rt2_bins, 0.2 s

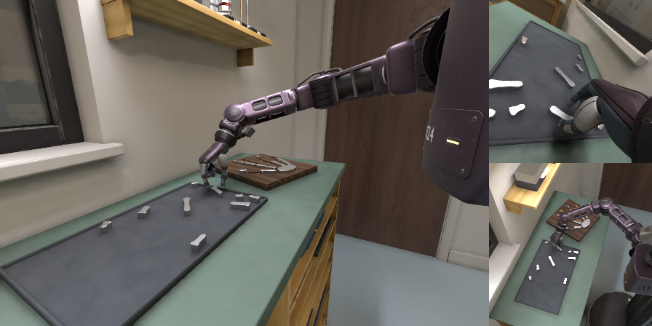R 526 -231 39, -14 10 -99, 60 80 -1, 17, tips 13 19 105, 13 60 105, 6 36 62, -8 34 55, -17 33 50. Base. Camera 229 302 260, 35 -90 -26, -93 -36 -2

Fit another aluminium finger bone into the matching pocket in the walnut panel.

0 128 128 126 128 128 128 206 128 131 128 128 126 128 128 128 128 128 128 128 128 128 128 128 128 128
